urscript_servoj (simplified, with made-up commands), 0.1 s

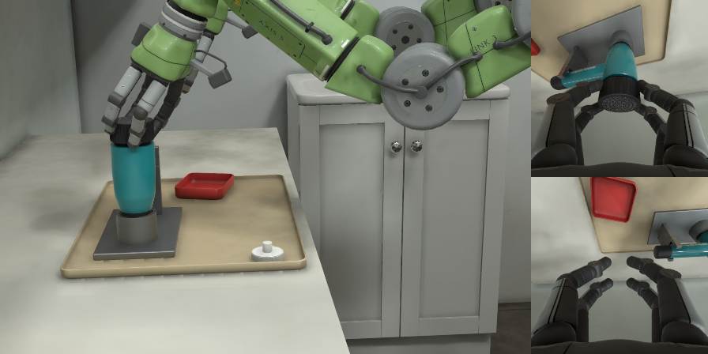R joints 4 -11 67 73 134 130 41, 578 -231 205, 44 -1 -90, 3 100 0, 21, tips 18 -19 146, 18 18 147, -18 18 147, -18 -18 147. L joints -18 13 34 81 139 121 49, 625 17 174, 46 -16 -87, 32 95 0, 43, tips 19 30 145, 18 -29 145, -18 -30 146, -18 29 146. Torso joints 708. Base. Camera 492 1083 384, -4 -96 -26, -100 5 -2
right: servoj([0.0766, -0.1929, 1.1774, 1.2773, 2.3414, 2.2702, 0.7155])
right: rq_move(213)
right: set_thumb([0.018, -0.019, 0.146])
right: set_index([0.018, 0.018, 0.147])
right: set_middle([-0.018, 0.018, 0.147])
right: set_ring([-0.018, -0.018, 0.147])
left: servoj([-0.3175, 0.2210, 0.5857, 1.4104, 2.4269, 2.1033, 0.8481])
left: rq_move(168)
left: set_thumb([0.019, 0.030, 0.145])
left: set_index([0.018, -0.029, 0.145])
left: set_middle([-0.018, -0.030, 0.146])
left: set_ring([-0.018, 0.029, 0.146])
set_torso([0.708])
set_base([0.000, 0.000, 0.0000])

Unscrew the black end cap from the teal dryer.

right: servoj([0.0770, -0.1933, 1.1766, 1.2781, 2.3426, 2.2693, 0.7159])
right: set_thumb([0.018, -0.018, 0.147])
left: servoj([-0.4220, 0.2614, 0.5667, 1.3740, 2.1634, 2.1456, 1.2163])
left: rq_move(198)
left: set_thumb([0.019, 0.004, 0.136])
left: set_index([0.018, 0.008, 0.130])
left: set_middle([-0.018, 0.006, 0.131])
left: set_ring([-0.018, -0.007, 0.131])
set_base([0.000, 0.000, 0.0001])
